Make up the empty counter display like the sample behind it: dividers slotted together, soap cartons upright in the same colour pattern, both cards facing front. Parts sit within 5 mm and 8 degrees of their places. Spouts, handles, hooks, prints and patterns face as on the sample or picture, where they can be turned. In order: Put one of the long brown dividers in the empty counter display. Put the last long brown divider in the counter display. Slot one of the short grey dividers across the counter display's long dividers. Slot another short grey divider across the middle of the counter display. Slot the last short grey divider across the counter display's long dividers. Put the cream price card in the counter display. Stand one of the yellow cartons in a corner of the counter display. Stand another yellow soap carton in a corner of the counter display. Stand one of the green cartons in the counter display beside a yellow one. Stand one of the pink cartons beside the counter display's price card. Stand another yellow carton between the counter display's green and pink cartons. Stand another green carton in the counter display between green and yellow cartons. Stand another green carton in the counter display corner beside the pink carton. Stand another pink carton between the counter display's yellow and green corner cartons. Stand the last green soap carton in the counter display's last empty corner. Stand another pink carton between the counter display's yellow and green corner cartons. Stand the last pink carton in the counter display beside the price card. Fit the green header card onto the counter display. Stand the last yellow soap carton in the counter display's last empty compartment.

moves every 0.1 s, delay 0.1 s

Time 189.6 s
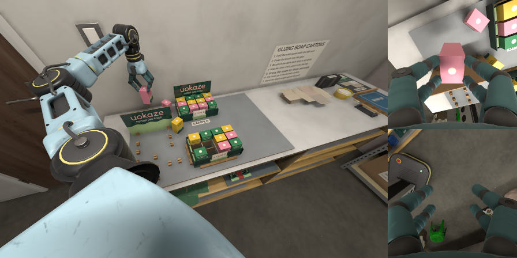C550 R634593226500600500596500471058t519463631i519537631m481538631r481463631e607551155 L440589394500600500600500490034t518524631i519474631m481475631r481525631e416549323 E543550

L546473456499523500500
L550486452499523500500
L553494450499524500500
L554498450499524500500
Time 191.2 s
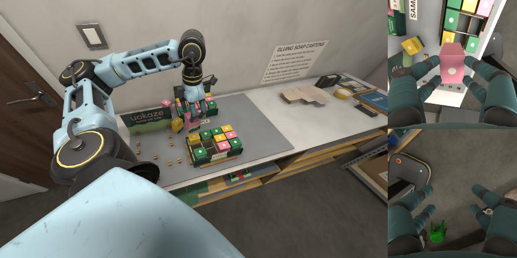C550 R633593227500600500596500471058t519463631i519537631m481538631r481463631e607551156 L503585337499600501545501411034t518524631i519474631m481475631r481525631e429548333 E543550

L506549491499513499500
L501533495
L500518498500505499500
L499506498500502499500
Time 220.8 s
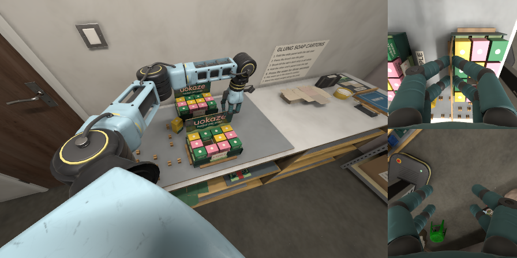C550 R633593226500600500596500471058t519463631i519537631m481538631r481463631e606551156 L543606363497600501527502404000t519504630i519492631m481492631r481505630e472554341 E543550

hold
hold
hold
Lt500485492i500523487m500522488r500481489
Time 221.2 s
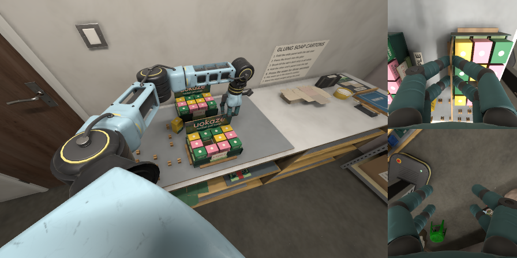C550 R633593226500600500596500471058t519463631i519537631m481538631r481463631e606551156 L543609363497600501527502404000t519504630i519492631m481492631r481505630e471555341 E543550

L499500500t500495498i500508497m500508497r500493497
L499499500t500501500i500499500m500499500r500501500
L499496500t500503500i500497500m500497500r500503500
L499488500t500505500i500495500m500495500r500505500
L497479500t500519500i500483500m500483500r500518500
L486473501500497499500t500529500i500472500m500472500r500528500
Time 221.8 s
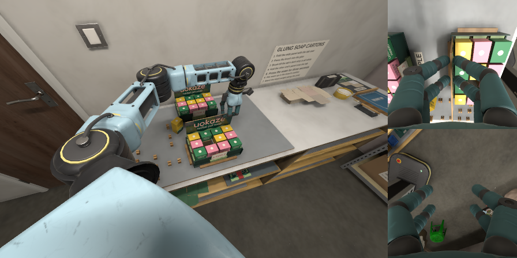C550 R633593226500600500596500471058t519463631i519537631m481538631r481463631e606551155 L543607363497600501527502404005t519509631i519488631m481488631r481510631e471555341 E543550

L473473502500494499500t500526500i500476500m500476500r500526500
L456480505500490499500t500515500
L444489507500487500500i500494500
L436496509499485500500i500498500
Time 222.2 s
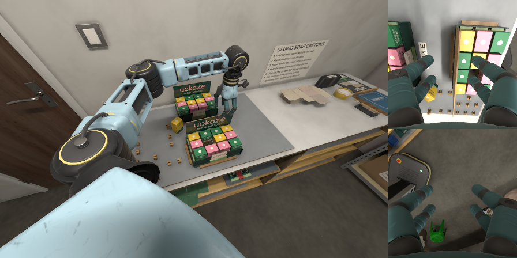C550 R633593226500600500596501471058t519463631i519537631m481538631r481463631e606551156 L535599364498600501534502406058t519537631i519463631m481464631r481536631e464552342 E543550

L433499509499483500500
L432500509499483500500
L432500509500482500500
L432501508500482500500
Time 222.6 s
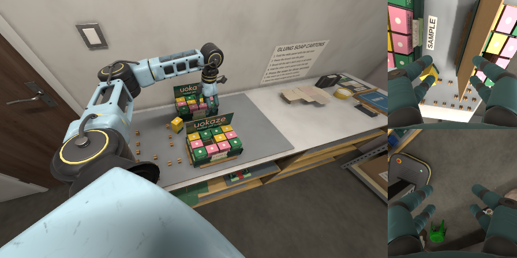C550 R633593226500600500596500471058t519463631i519537631m481538631r481463631e607551155 L514599367499600501550501414059t519538631i519462631m481462631r481538631e446552340 E543550

L432503508499482500500
L434509508499483499500
L438518508500483499500
L448532506500484500500
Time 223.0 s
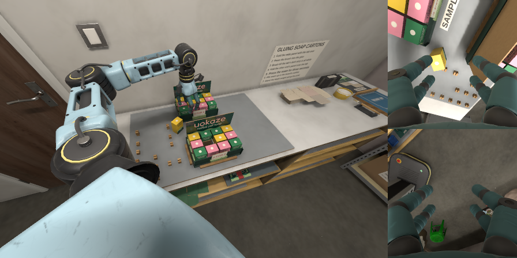C550 R634593226500600500596500471058t519463631i519537631m481538631r481463631e607551156 L493601370500600500566500425059t519538631i519462631m481462631r481538631e429552333 E543550

L459543505500485500500
L474547503500487500500
L485544501500490500500
L493530500
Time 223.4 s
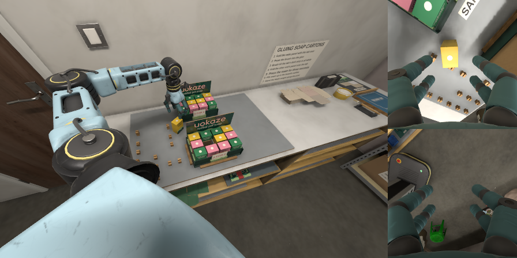C550 R634593227500600500596500471058t519463631i519537631m481538631r481463631e607551156 L480614372500600500578500437059t519538631i519462631m481462631r481538631e420552326 E543550

hold
L499505499501499500500
hold
hold
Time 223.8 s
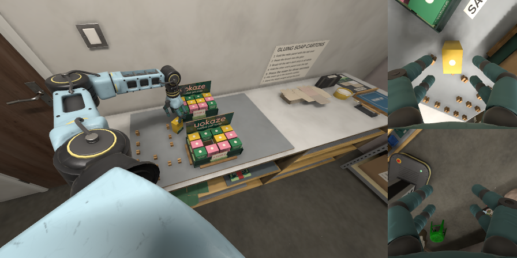C550 R634593227500600500596500471058t519463631i519537631m481538631r481463631e607551156 L479620372500600500580500440059t519538631i519462631m481462631r481538631e419552326 E543550

L500499499
L500503499t500495500i500505500m500505500r500495500
L500510499
L499516498t500495500m500505500r500495500
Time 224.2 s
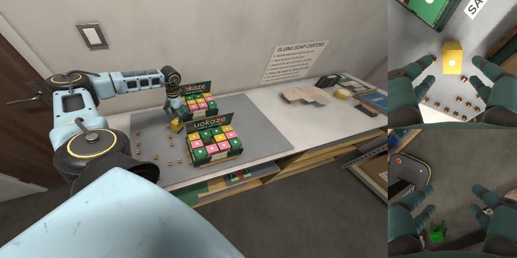C550 R634593227500600500596500471058t519463631i519537631m481538631r481463631e607551156 L479620372500600500580500440055t519536631i519464631m481464631r481536631e419552326 E543550

L499518499t500495500i500505500m500505500r500495500
L499517499t500495500i500505500m500505500r500495500
L499513499t500495500i500505500m500505500r500495500
L499509499t500495500i500506500m500505500r500495500
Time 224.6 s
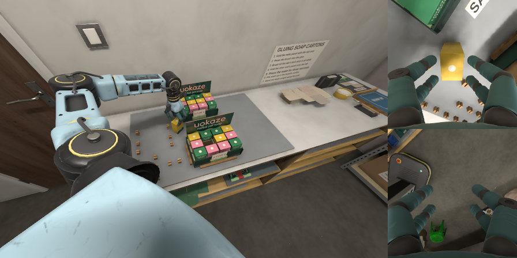C550 R634593227500600500596500471058t519463631i519537631m481538631r481463631e607551156 L479626372500600500580500440044t519530631i519469632m481469631r481531631e420553327 E543550

Lt500495500i500506500m500505500r500495500
Lt500495500i500506500m500505500r500495500
Lt500499500i500501500m500505500r500495500
Lt500498499i500504498m500503499r500498499
L500499500t500494498i500511497m500509498r500491498
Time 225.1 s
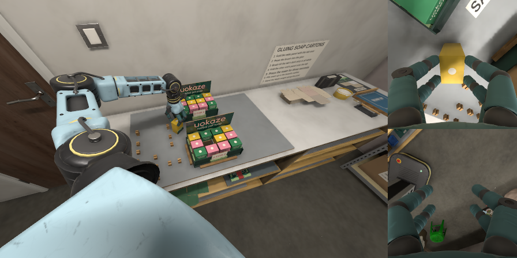C550 R634593227500600500596500471058t519463631i519537631m481538631r481463631e607551156 L479628372500600500580500440036t519526631i519473632m481474632r481526631e420554327 E543550

L500493500t500489497i500517495m500515496r500485496
L500482500t500488497i500518495m500517495r500483495
L500466499500502500500
L499452499500504500500
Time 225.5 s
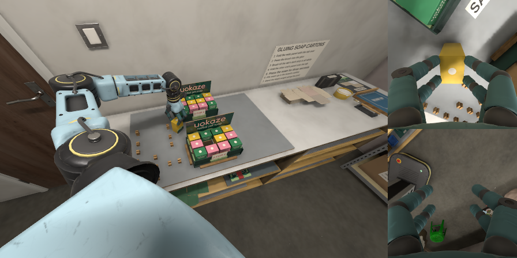C550 R634593226500600500596500471058t519463631i519537631m481538631r481463631e607551155 L479625372500600500580500440034t519525631i519475631m481475631r481525631e420553326 E543550

L500440498500507500500
L500435498500510500500
L501432498500511500500
L504431496499512500500
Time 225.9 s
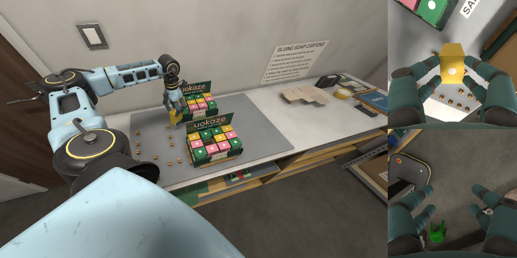C550 R634593226500600500596500471058t519463631i519537631m481538631r481463631e607551156 L479607372500600501575500434034t519524631i519475631m481475631r481525631e418551325 E543550

L511434490499512500500
L521439482499513500500
L531450473500513500500
L540463465500513500500
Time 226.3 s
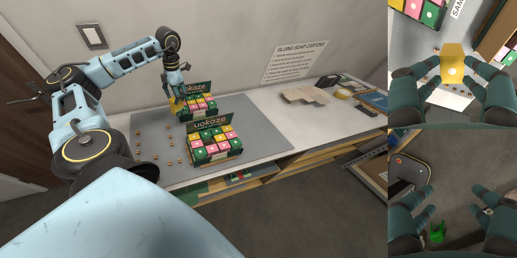C550 R634593226500600500596500471058t519463631i519537631m481538631r481463631e607551156 L483586369500600500566500425034t519524631i519475631m481475631r481525631e420550327 E543550

Re500501501 L547476459500513500500e527495517
L551487457500513500500
L552495456500513500500
L552501456499513500500
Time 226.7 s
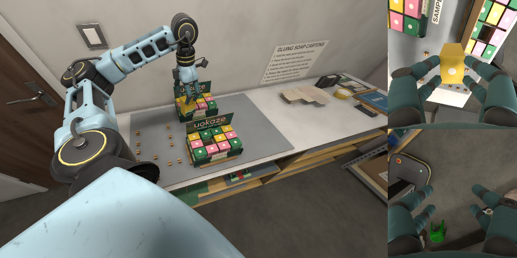C550 R634593227500600500596500471058t519463631i519537631m481538631r481463631e607552156 L498578356500600501554501416034t519524631i519475631m481475631r481525631e428549332 E543550

L550510457499513500500
L547522459499513500500
L539536466500512499500e528508511
L528549474500512499500e518510506
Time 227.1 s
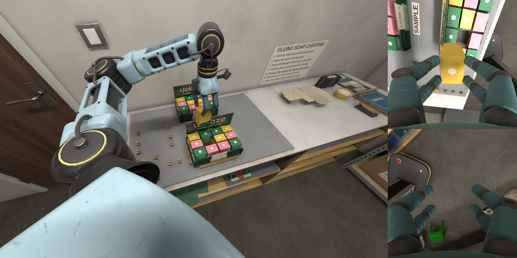C550 R633593226500600500596500471058t519463631i519537631m481538631r481463631e607552156 L514583343499600500541501409034t519524631i519475631m481475631r481525631e440549338 E543550

L517554484500510499500e508513502
L508552491499508499500
L502540496499506499500
L499524498
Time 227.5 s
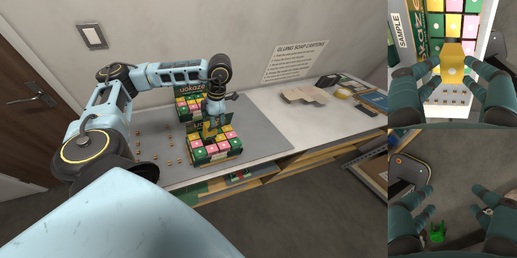C550 R633593226500600500596500471058t519463631i519537631m481538631r481463631e607552156 L520599338499600500531500405034t519524631i519475631m481475631r481525631e445553339 E543550

hold
hold
hold
hold
L498504500502500499500
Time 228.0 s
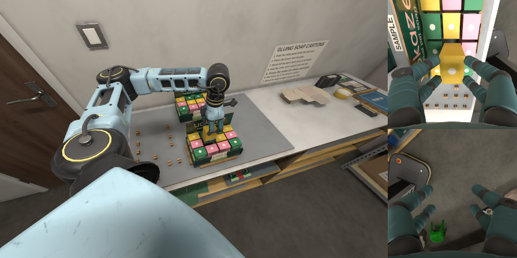C550 R633593226500600500596500471058t519463631i519537631m481538631r481463631e607552156 L520603338500600500529500404034t519524631i519475631m481475631r481525631e444555339 E543550

L497510499503501499500
L496516497506501498500
L496520495509500497500
L496521493510500496500
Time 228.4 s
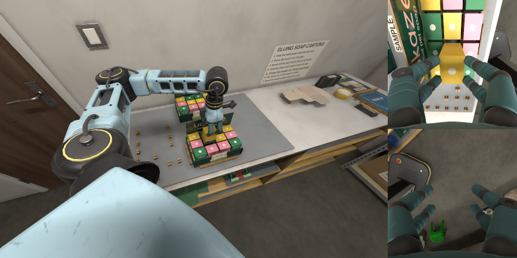C550 R633593226500600500596500471058t519463631i519537631m481538631r481463631e607552156 L520606338501600503528502404034t519524631i519475631m481475631r481525631e443555339 E543550

L496519493510500496500
L497514494
L498510496504500498500
L498505496
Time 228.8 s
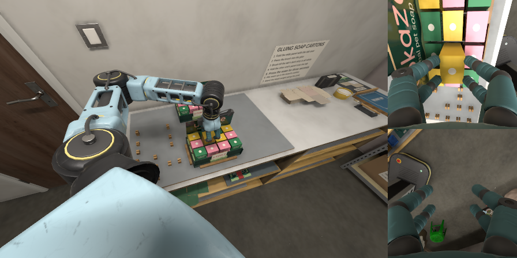C550 R633593226500600500596500471058t519463631i519537631m481538631r481463631e607552156 L519613336505599513528511405034t519524631i519475631m481475631r481525631e440557338 E543550

L497503496500500499500
L498505498497500501500
L500508502493500502500
L502513507491500504500
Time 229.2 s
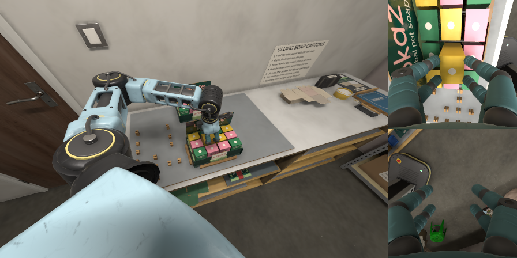C550 R633593226500600500596500471058t519463631i519537631m481538631r481463631e607552156 L519614335506599514529512405034t519524631i519475631m481475631r481525631e439557337 E543550

L503516509490500504500
L503518508492500504500
L502518505494500502500
L500515503497500501500
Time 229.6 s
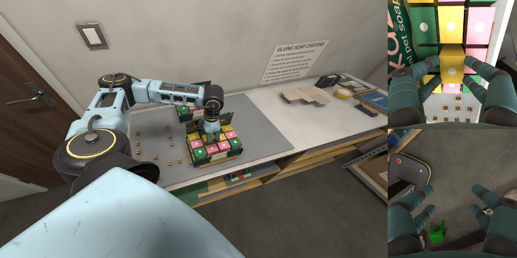C550 R633593226500600500596500471058t519463631i519537631m481538631r481463631e607552156 L520619337501600503528503404034t519524631i519475631m481475631r481525631e442559338 E543550

L499510501
L499505500
hold
hold
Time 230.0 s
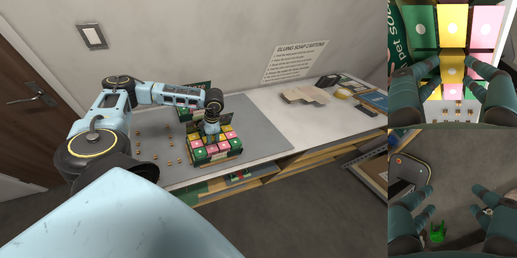C550 R633593226500600500596500471058t519463631i519537631m481538631r481463631e607552156 L520624338500600500528500404034t519524631i519475631m481475631r481525631e444561338 E543550

hold
hold
Lt500495499i500509498m500509498r500492498
Lt500501500i500501500m500501500r500501500
Lt500502500i500498500m500498500r500502500
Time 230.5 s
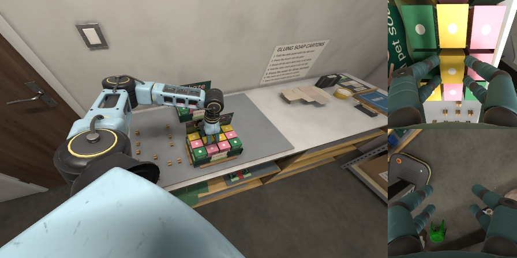C550 R633593226500600500596500471058t519463631i519537631m481538631r481463631e607552156 L520624338500600501528501404034t519525631i519474631m481475631r481525631e444561338 E543550

Lt500504500i500496500m500496500r500504500
Lt500510500i500489500m500489500r500510500
Lt500517500i500483500m500483500r500516500
Lt500513500i500487500m500486500
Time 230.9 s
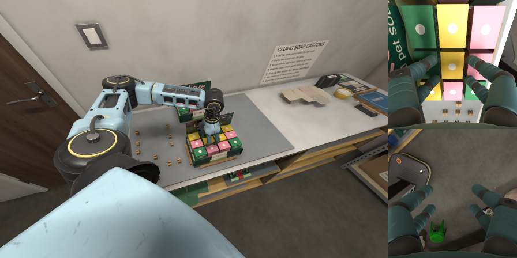C550 R633593226500600500596500471058t519463631i519537631m481538631r481463631e607552156 L520624338500600501528501404048t519532631i519468631m481468631r481532631e444561338 E543550

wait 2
Lr500501500
L499499499
L499498499
L499492499
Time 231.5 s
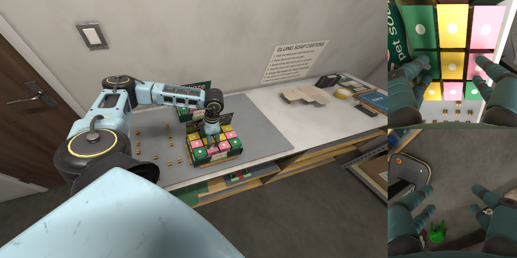C550 R633593226500600500596500471058t519463631i519537631m481538631r481463631e607552156 L520624338500600501528501404069t519543631i519458631m481457631r481543631e444561338 E543550

L499483500
L499469500
L499455499
L500444498
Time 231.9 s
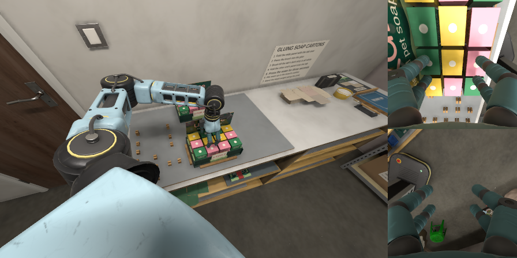C550 R633593226500600500596500471058t519463631i519537631m481538631r481463631e607552156 L520619338500600501528501404069t519543631i519458631m481457631r481543631e443559338 E543550

L500437497
L500435491e507479504
Re501499501 L500435482
L501443469
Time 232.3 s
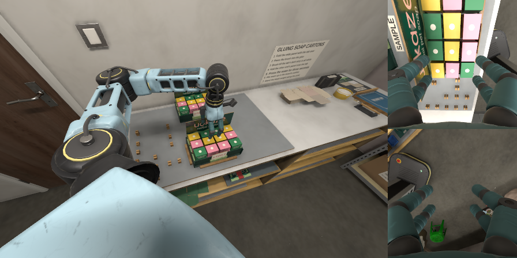C550 R633593226500600500596500471058t519463631i519537631m481538631r481463631e607552156 L520601338501600501529501404069t519543631i519458631m481457631r481543631e444554339 E543550

L502456454499500501500
L503472443
L503486436
L503497439
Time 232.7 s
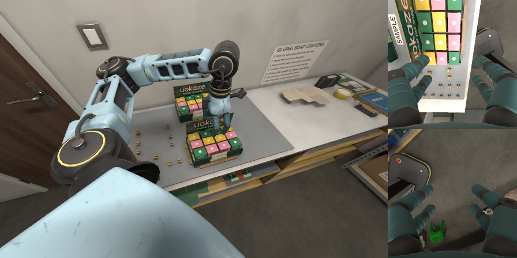C550 R633593226500600500596500471058t519463631i519537631m481538631r481463631e607552156 L521585325501600501528501404069t519543631i519457631m481457631r481543631e448548340 E543550

L502507448
L501510463
L500509479
hold
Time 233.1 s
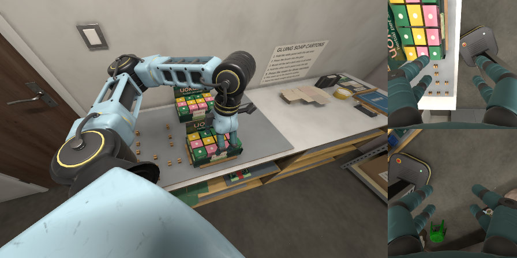C550 R633593227500600500596500471058t519463631i519537631m481538631r481463631e607552156 L522586308500600501528501404069t519543631i519457631m481457631r481543631e455548341 E543550

hold
hold
hold
hold
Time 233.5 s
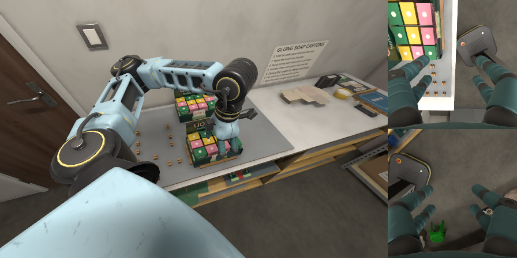C550 R633593227500600500596500471058t519463631i519537631m481538631r481463631e607552156 L522587306500600500528500404069t519543631i519457631m481457631r481543631e457548341 E543550

hold
hold
hold
hold
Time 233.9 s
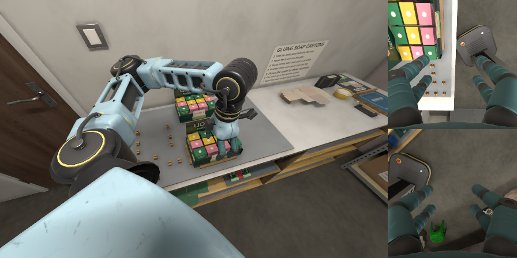C550 R633593227500600500596500471058t519463631i519537631m481538631r481463631e607552156 L522587306500600500528500404069t519543631i519457631m481457631r481543631e457548341 E543550

hold
hold
hold
hold
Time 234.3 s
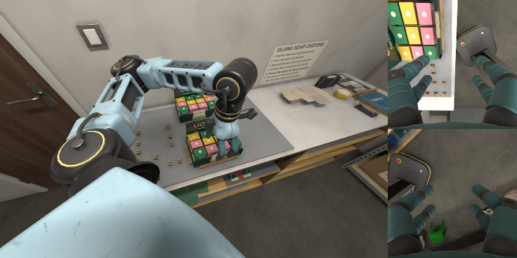C550 R633593227500600500596500471058t519463631i519537631m481538631r481463631e607552156 L522587306500600500528500404069t519543631i519457631m481457631r481543631e457548341 E543550

done
